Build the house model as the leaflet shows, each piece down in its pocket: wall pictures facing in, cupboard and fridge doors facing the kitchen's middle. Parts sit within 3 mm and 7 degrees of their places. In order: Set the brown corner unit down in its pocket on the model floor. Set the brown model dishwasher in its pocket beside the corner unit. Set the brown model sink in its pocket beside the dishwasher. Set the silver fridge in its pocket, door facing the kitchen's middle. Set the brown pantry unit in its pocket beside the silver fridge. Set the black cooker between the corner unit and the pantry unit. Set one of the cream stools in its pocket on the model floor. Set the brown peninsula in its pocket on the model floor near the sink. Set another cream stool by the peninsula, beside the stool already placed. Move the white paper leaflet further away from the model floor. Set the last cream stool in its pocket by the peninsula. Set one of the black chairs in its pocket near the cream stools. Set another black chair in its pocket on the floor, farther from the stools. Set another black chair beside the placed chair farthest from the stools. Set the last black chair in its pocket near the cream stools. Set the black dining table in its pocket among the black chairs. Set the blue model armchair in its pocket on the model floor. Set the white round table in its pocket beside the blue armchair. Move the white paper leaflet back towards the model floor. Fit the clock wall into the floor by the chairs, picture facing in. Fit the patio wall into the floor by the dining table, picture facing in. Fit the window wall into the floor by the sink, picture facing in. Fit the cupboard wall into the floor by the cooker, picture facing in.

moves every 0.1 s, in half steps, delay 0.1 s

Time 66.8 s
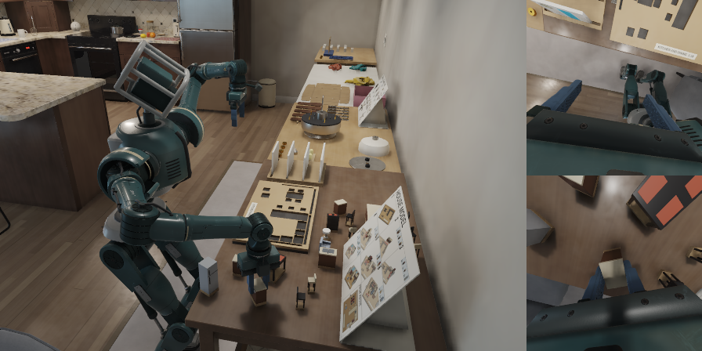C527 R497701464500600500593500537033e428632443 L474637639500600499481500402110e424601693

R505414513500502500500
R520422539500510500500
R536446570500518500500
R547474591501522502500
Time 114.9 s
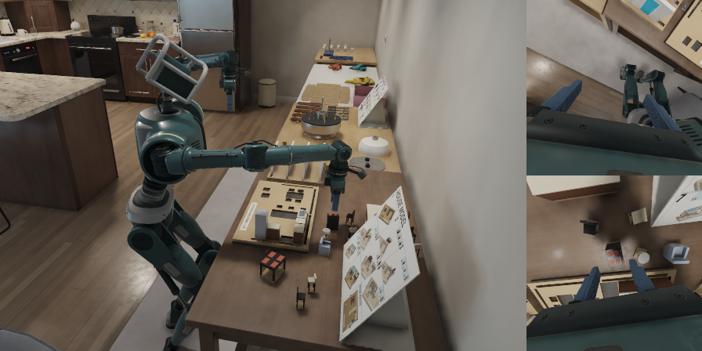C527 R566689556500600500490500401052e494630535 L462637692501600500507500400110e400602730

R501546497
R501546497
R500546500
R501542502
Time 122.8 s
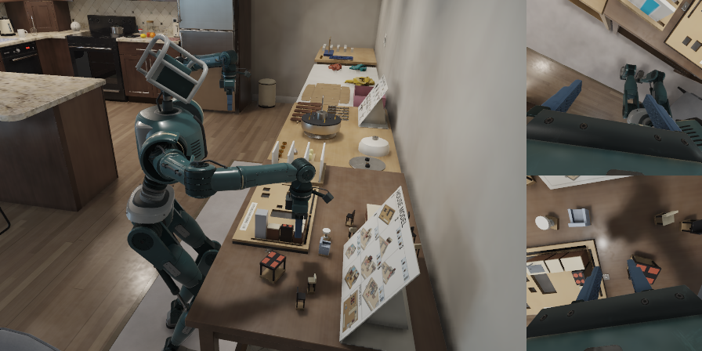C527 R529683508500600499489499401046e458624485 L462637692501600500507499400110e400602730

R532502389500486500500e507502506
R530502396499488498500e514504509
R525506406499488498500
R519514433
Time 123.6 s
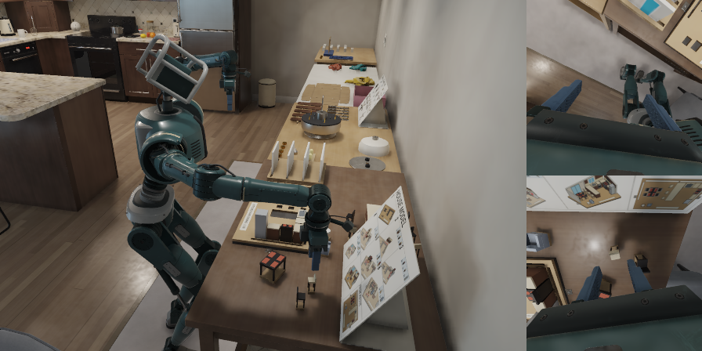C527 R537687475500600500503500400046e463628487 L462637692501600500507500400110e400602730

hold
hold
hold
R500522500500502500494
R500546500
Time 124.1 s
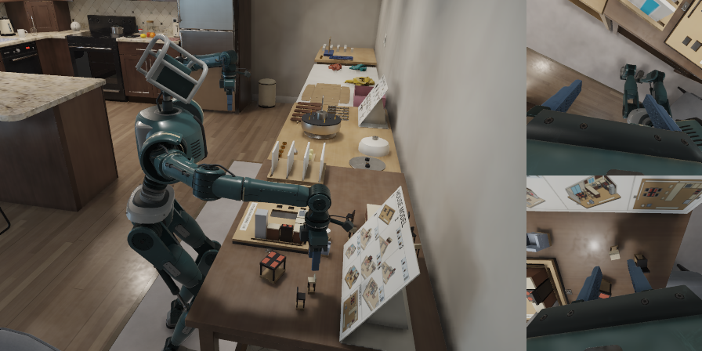C527 R537687475500600500503500400046e463628487 L462637692501600500507500400110e400601730

R499562498501502502494
R499562498
R500556500
R500548500
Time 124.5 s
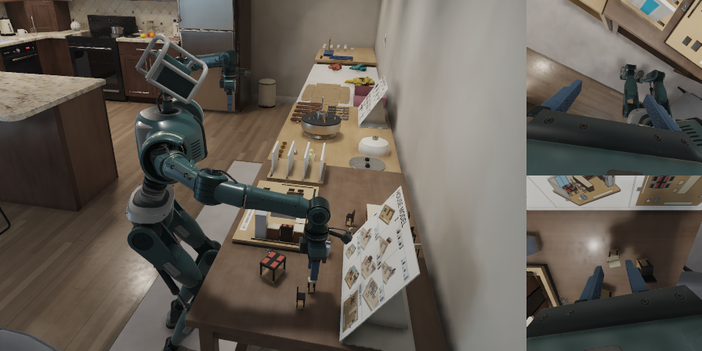C527 R537698474500600500502500400040e464632487 L462637692501600500507500400110e400601730

R500530500
hold
hold
hold
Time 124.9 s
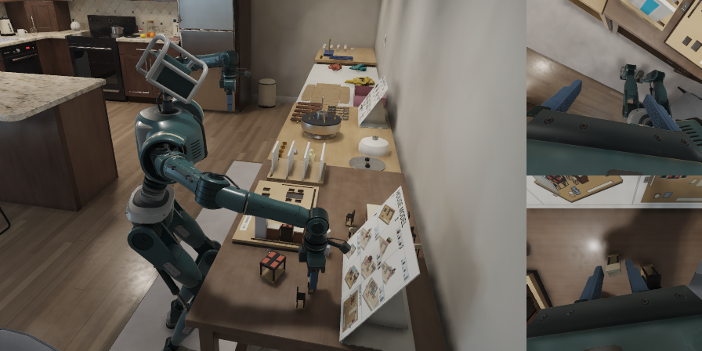C527 R537705474500600500502500400040e465635488 L462637692501600500507500400110e400601730

R500500500498500501494
hold
R500500500500500500494
R500500500
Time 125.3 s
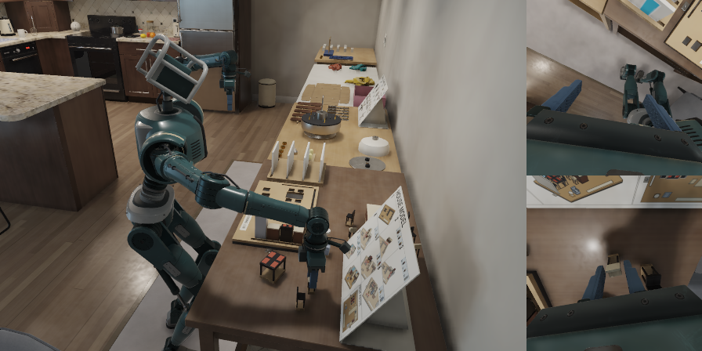C527 R537705474499600499502500400030e465634488 L462637692501600500507500400110e400601730

R500500500500500500494
hold
R500500500500500500494
hold
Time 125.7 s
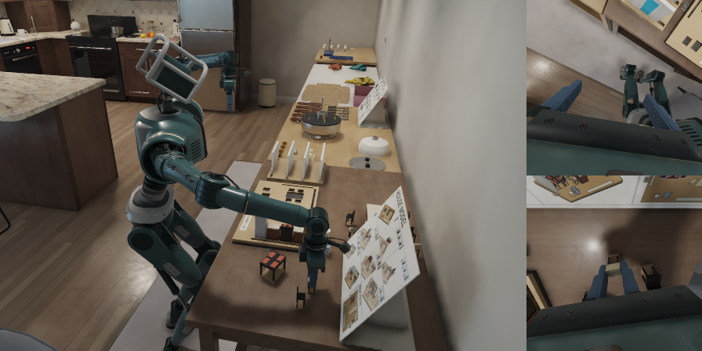C527 R537705474500600500502500400022e465634488 L462637692501600500507500400110e400601730

hold
hold
R500500500500500500494
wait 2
R500474500
R500444500
R501414502
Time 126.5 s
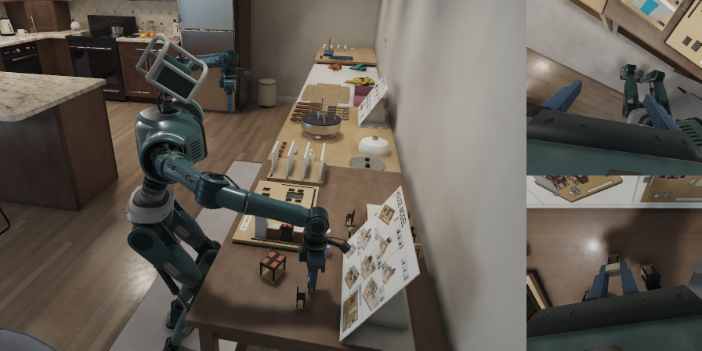C527 R537703474499600500502500400021e465634487 L462637692501600500507500400110e400601730

R500398504500498500500e494458502
R501396523500492500500
R502404549500484500500
R503438578498472501500
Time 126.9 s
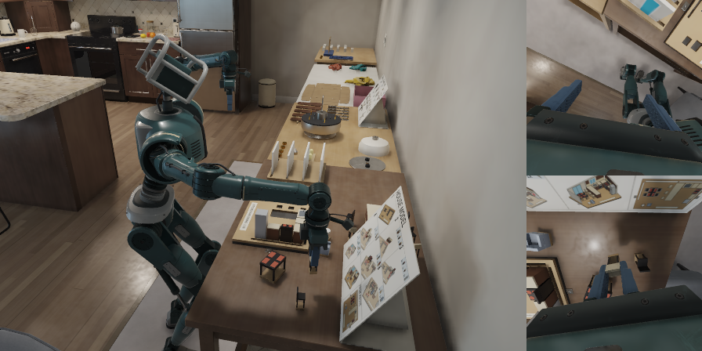C527 R537683476500600500504500400021e463626487 L462637692501600500507500400110e400601730

R503472600500464500500
R503494611501460502500
R503500613501460502500
R503502613501460502500e521486522
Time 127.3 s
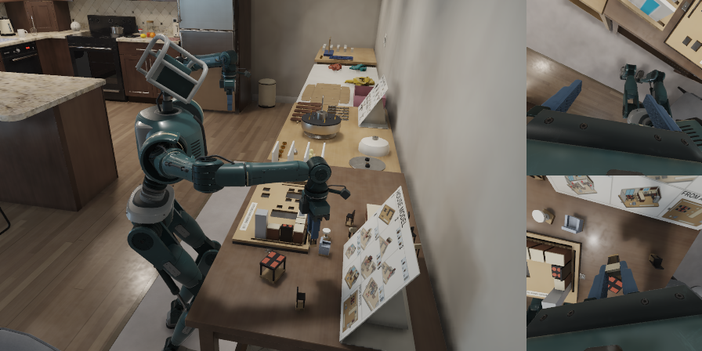C527 R538675496500600499528499404021e464622489 L462637692501600500507500400110e400601730

R503502611502462499500e522484524
R503500611502462499500
R503500611500460500500
R503500613500460500500
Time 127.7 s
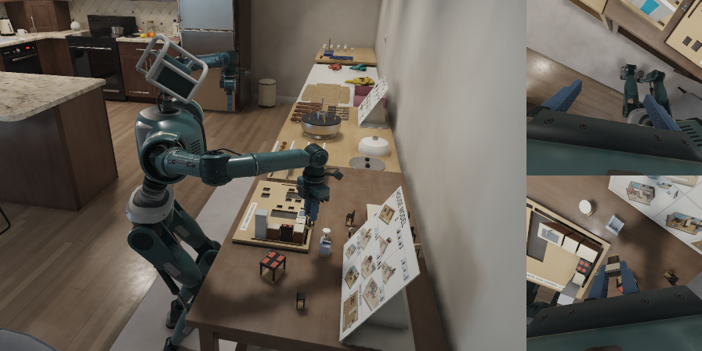C527 R539675516500600499551499414021e469619494 L462637692501600500507500400110e400601730

R503500611501460502500
R503502611501460502500
R503502611502462499500e539490556
R503500611502462499500e537488561
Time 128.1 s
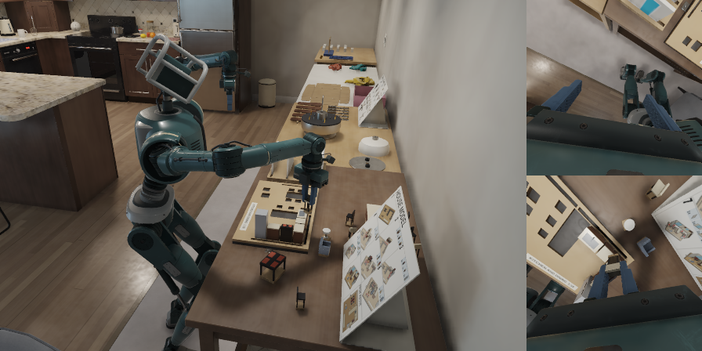C527 R540675543499600499576500436021e477618504 L462637692501600500507500400110e400601730

R503500611500460500500e537492567
R503502613500460500500e537496572
R504506608500462500500
R502524594502466499500
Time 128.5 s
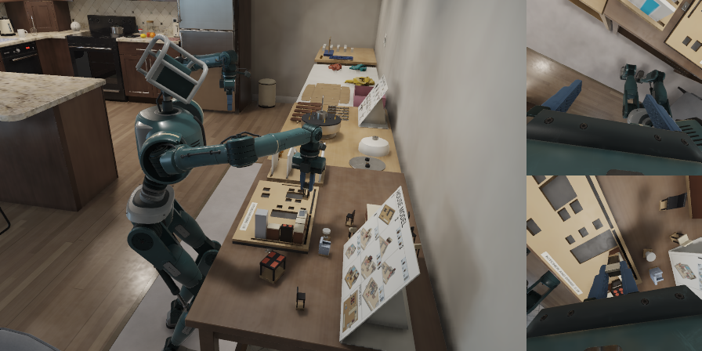C527 R541675567500600499592500460021e485616518 L462637692501600500507500400110e400601730

R501544575502472499500
R502558544502484499500
R501564519
R501562502
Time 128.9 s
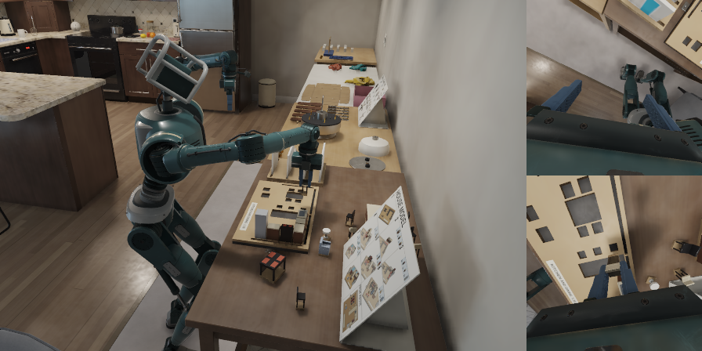C527 R542683583500600499598500479021e491620529 L462637692501600500507500400110e400601730

R499554498500500500500
R499532498
hold
R500500500
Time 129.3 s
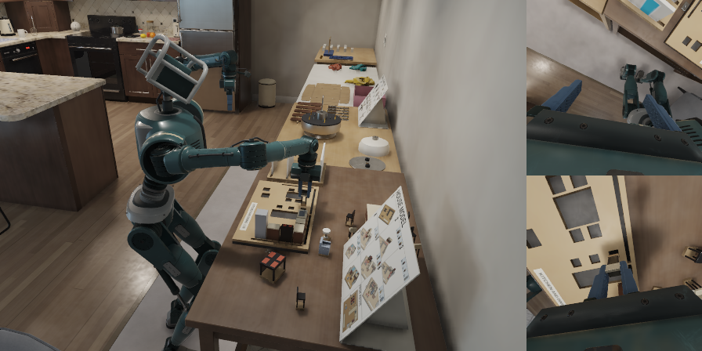C527 R542693583500600499598500480021e492625529 L462637692501600500507500400110e400601730

hold
hold
R500512500
R501522502
R501524502
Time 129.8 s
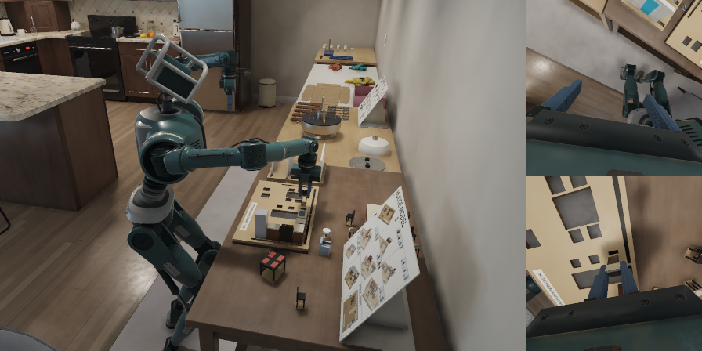C527 R542695583500600499598500480021e492626529 L462637692501600500507500400110e400601730

R501518502
R500516500
R500514500
R500516500
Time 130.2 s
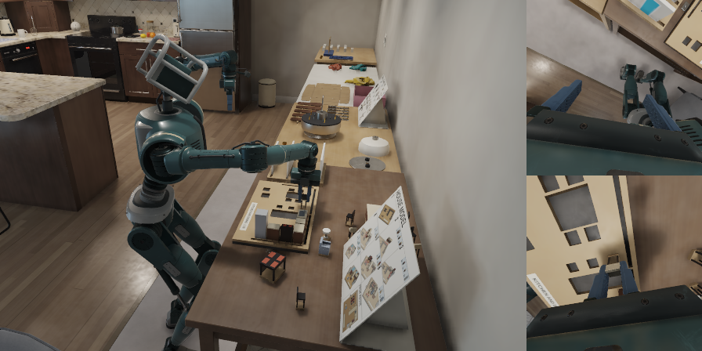C527 R542699583500600499598500480021e493628529 L462637692501600500507500400110e400601730

R500520500
R500522500
hold
hold
R500514500
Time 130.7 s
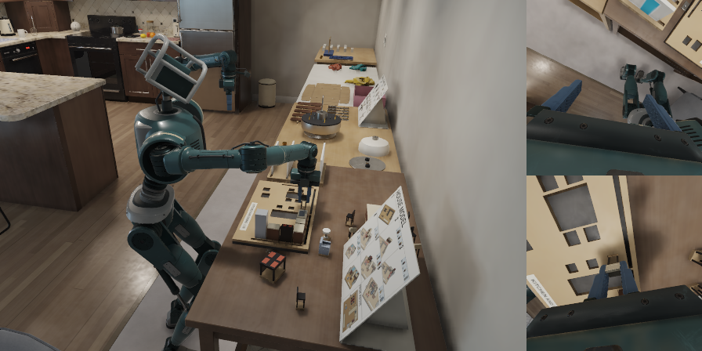C527 R542699583501600500598499480021e493628529 L461637692501600500507500400110e400601730

R500504500
R502494499
R502486499500500500500
R500486500
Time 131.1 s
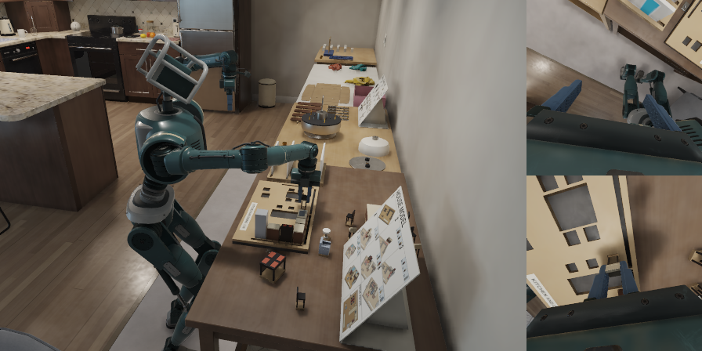C527 R542699583500600499598500480021e493628529 L462637692501600500507499400110e400602730

hold
hold
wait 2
R500504500
R499510498
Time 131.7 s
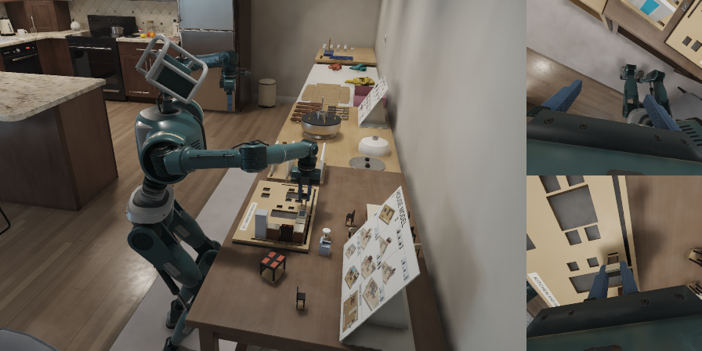C527 R542697583500600499598500480021e493627529 L462637692501600500507500400110e400601730

R499514498499502503500
R500512500
R498508501500500500500
R500506500
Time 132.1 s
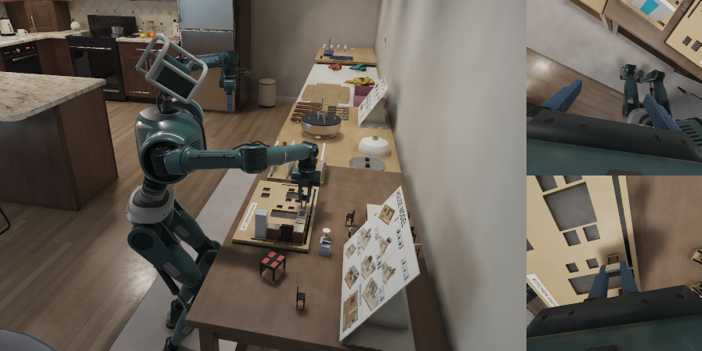C527 R542699583499600499598501479021e493628530 L462637692501600500507500400110e400601730

hold
hold
R500506500
R498512501
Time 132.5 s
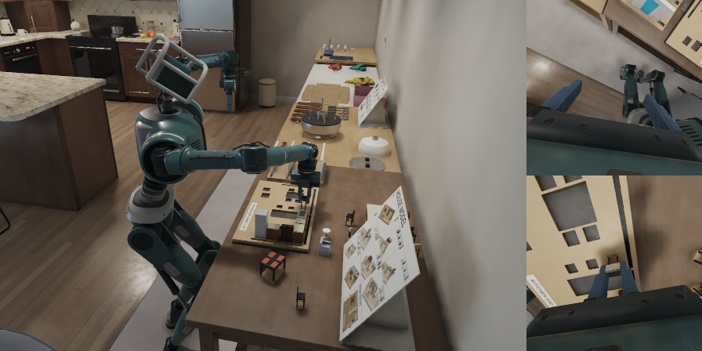C527 R542700583500600499598500479021e493629529 L462637692501600500507499400110e400601730

R498512501
hold
hold
R500502500500500500512
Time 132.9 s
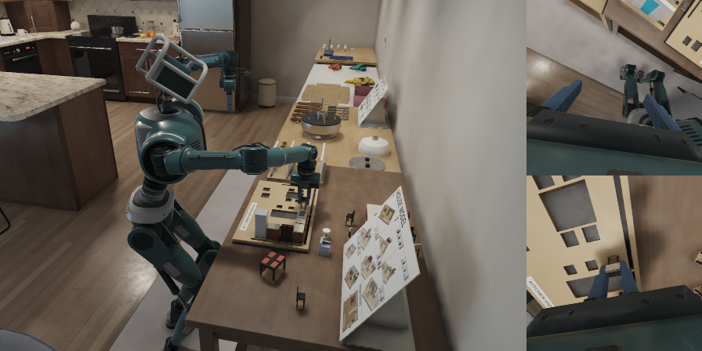C527 R542702583500600499598500479021e493629529 L462637692501600500507500400110e400601730

hold
hold
hold
hold
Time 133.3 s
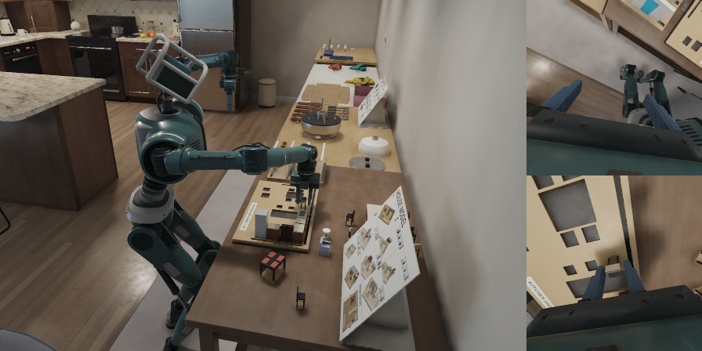C527 R542702583500600499598500479033e493630529 L462637692501600500507500400110e400602730

hold
R500482500500500500537
R500458500e495474498
R500434500e492464497
R500420500e490460497
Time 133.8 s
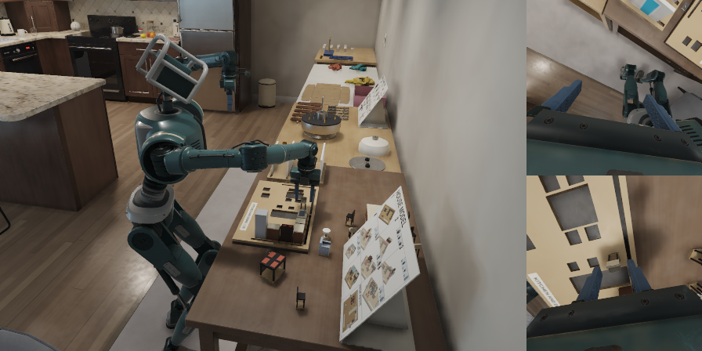C527 R542696583500600499598500479050e493627529 L462637692501600500507500400110e400601730

R500412500e489458500
R502410499
R500424500500498500500
R500442500
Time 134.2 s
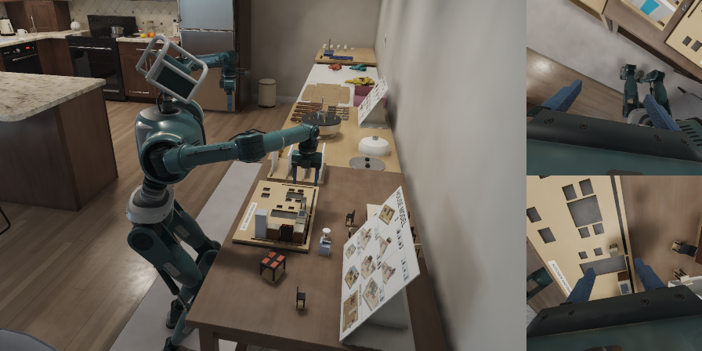C527 R542678583500600499598500479070e491619529 L462637692501600500507500400110e400602730

R500470500
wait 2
R500500500
B500500501
B500499506
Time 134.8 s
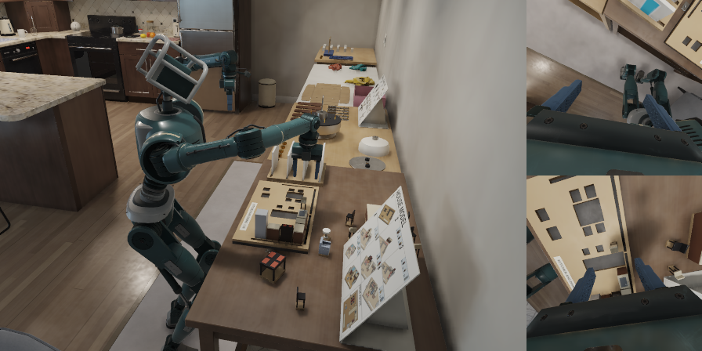C527 R542672583500600499598500480070e490616529 L462637692501600500507500400110e400601730

B499497516
B499495528
B498493539
B498492550
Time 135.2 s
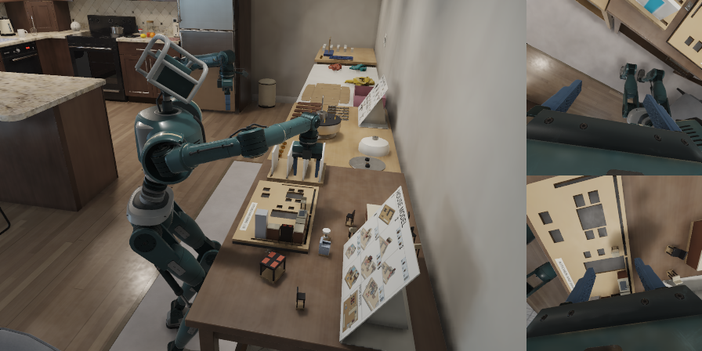C527 R542672588500600499599500484070e493616532 L458637693501600500511500401110e394601729

B497490559
B497489567
B497488572
B498487577
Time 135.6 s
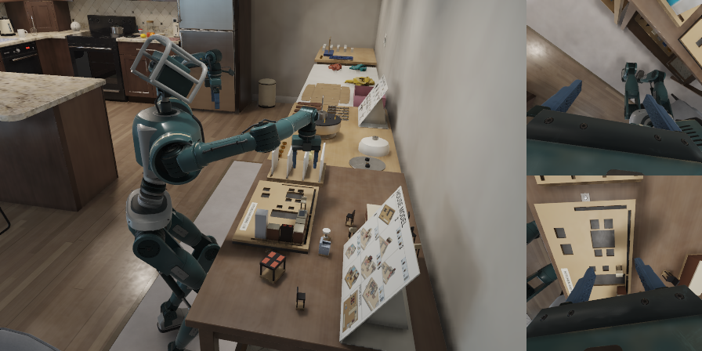C527 R543672604500600499600500498070e503616544 L444637697501600500525499403110e373602721

B497486579
B497486580
B497487579
B497488576
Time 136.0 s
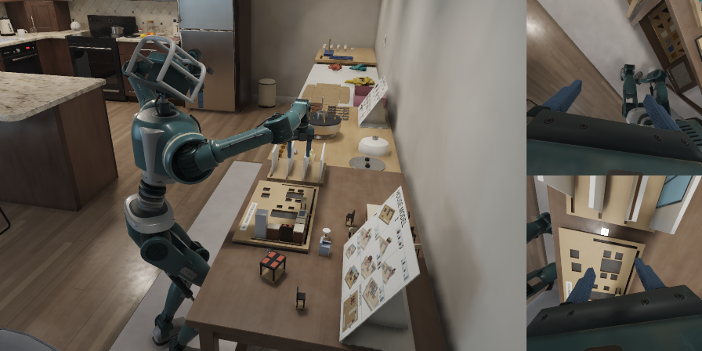C527 R538672634500600499597500524070e514616563 L419637698501600500549499413110e347602706

B497488572
B498489565
B498490558
B498492548
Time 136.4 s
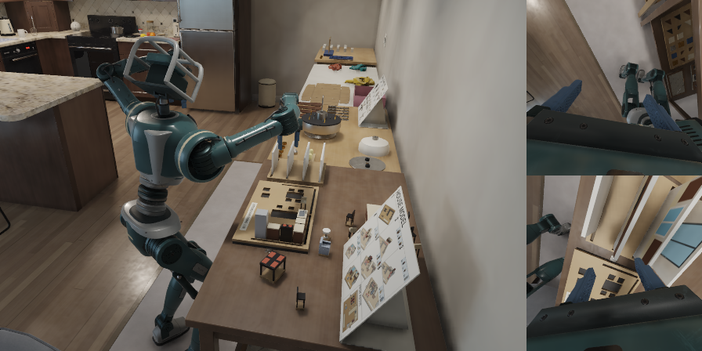C527 R528672656501600499590500544070e520616583 L399637694501600500566499425110e326602686

B498494538
B499496527
B500497515
hold
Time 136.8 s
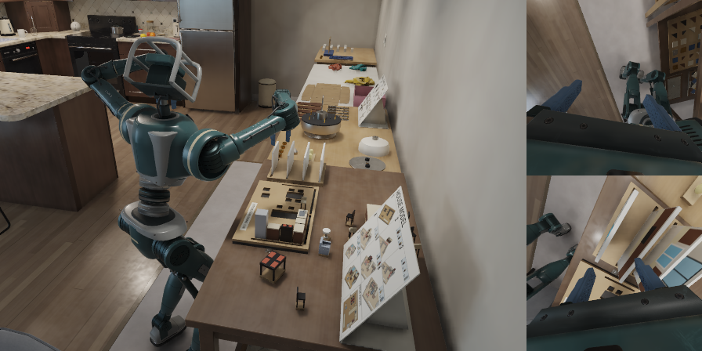C527 R521672668501600500584500554070e521615594 L388637690501600500575499433110e316602674

hold
hold
hold
hold
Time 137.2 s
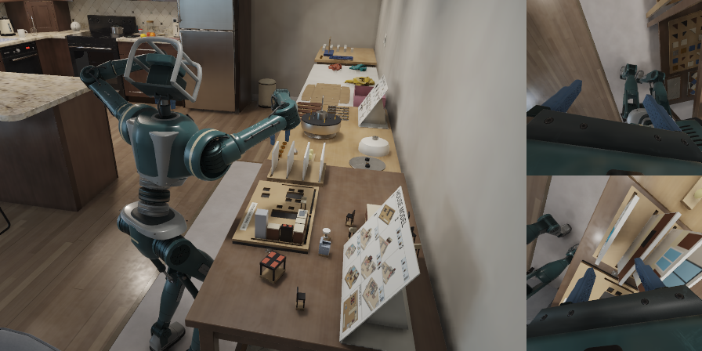C527 R521672669501600500584500555070e522615594 L387637690501600500575500434110e316602673

hold
R516502481500504500500
R534504461500508500500
R555506438500514500500
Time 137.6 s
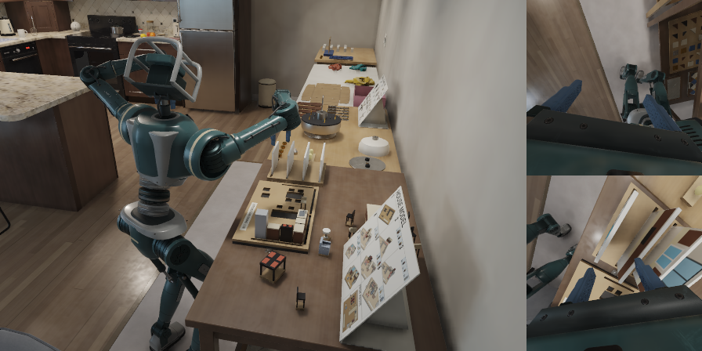C527 R523672666501600500585500553070e522616593 L387637690501600500575499434110e316601673

R566508422500518500500
R575510412500520500500
R579510411500520500500
R578510409500520500500e519508417
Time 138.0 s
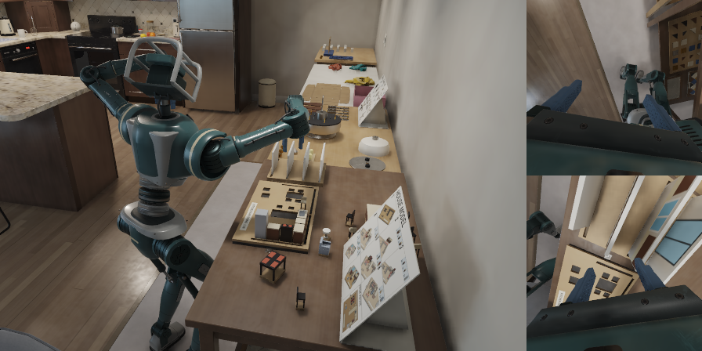C527 R537674650501600500591499542070e529617578 L387637690501600500575499434110e316602673

R576510410500520500500e514508419
R578510409500520500500e509510425
R578510409498520501500
R579510411500520500500
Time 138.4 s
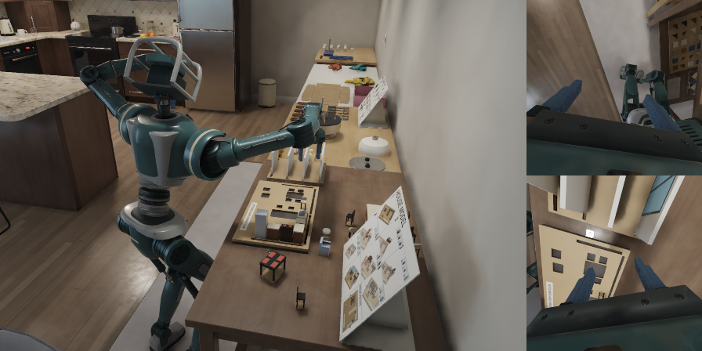C527 R553677630500600500596500528070e532619560 L387637690501600500575499434110e316602673

R579510411500520500500
R580510408499520498500
R578510409497520499500
R578510409500520500500
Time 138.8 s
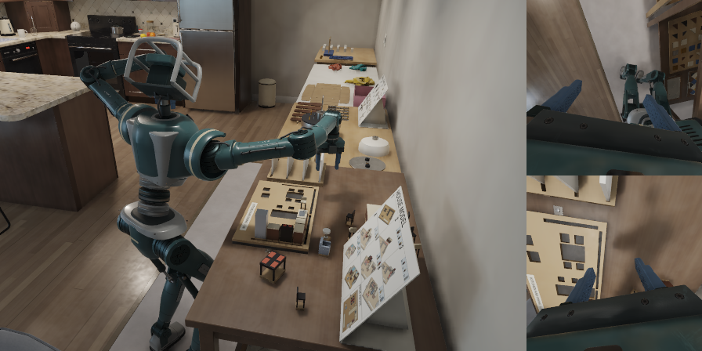C527 R569679611500600500599500514070e532623547 L387637690501600500575499434110e316602673

R576510410500520500500
R578510409499520498500e498508477
R579510411499518498500e497504486
R579510411500520500500
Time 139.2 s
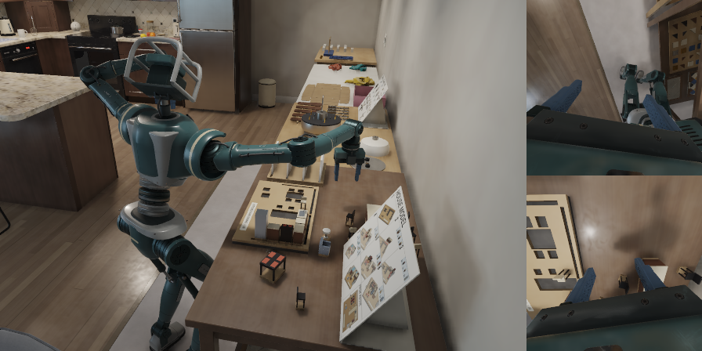C527 R583681594500600500600500501070e531627540 L387637690501600500575500434110e316602673

R579510411500520500500
R574510415499518498500
R568514422499516498500
R551520443499514498500
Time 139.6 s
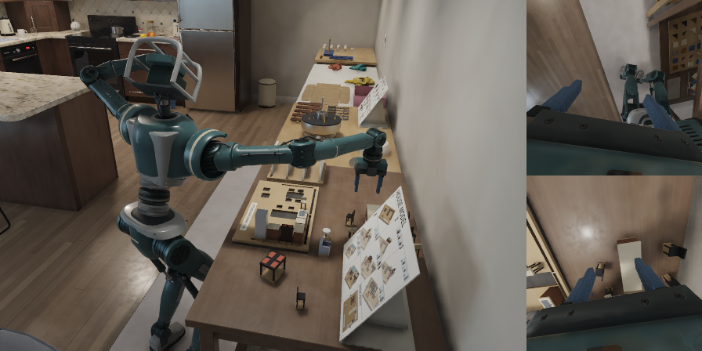C527 R600683574500600500599500487070e532629542 L387637690501600500575499434110e316602673

R534524465499508498500
R516516487500504500500
R505506496
R501500502
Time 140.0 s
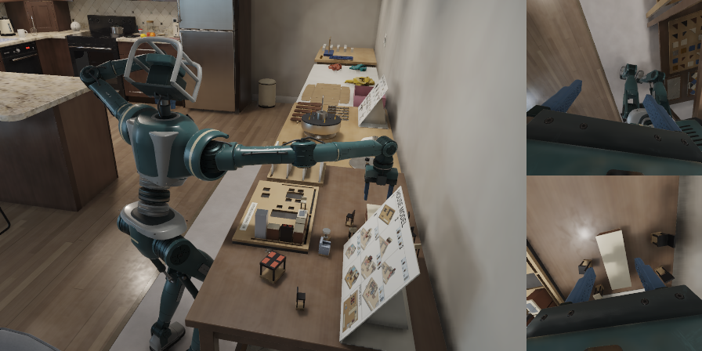C527 R607687565500600500598500480070e534632549 L387637690501600500575500434110e316602673

hold
hold
hold
R499524498
R499548496
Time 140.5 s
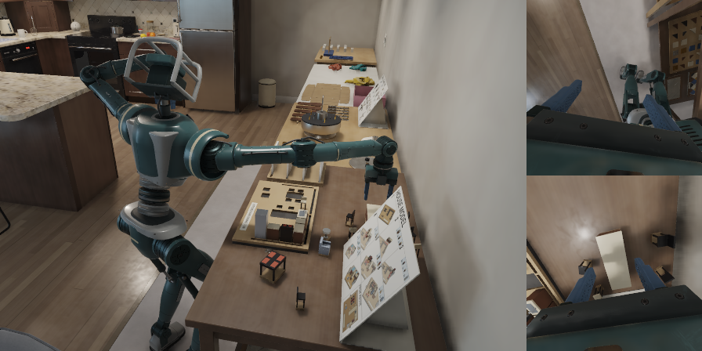C527 R607687565500600500598500479070e534632549 L387637690501600500575500434110e316602673

R500560496
R499560498
R499558498
R500550500
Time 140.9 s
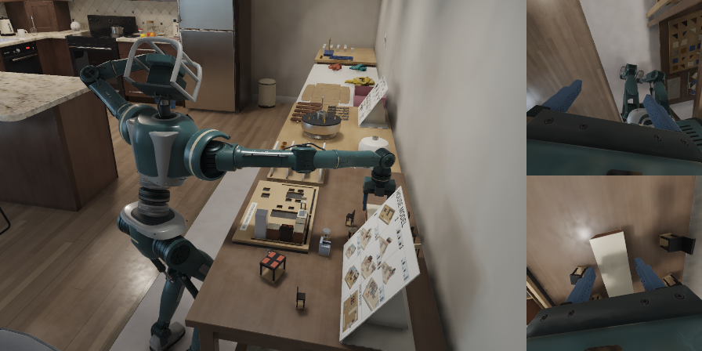C527 R607699565500600500598500479070e534637548 L387637690501600500575500434110e316602673

R500530500
hold
R500500500
hold
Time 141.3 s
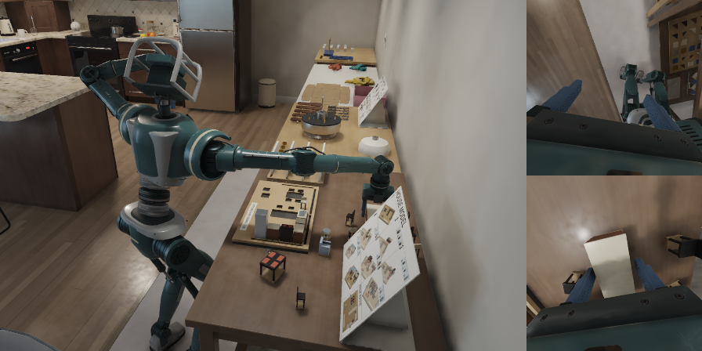C527 R607705564500600500598500479070e534640548 L387637690501600500575500434110e316602673

hold
R500500500500500500494
hold
R500500500500500500494
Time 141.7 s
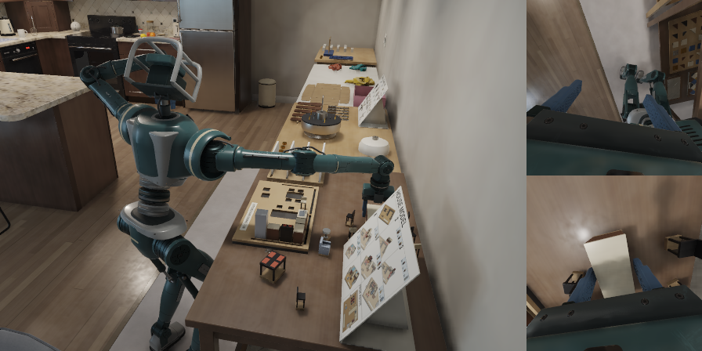C527 R607705564500600500598500479065e534640549 L387637690501600500575500434110e316602673

hold
R500500500500500500494
hold
R500500500500500500494
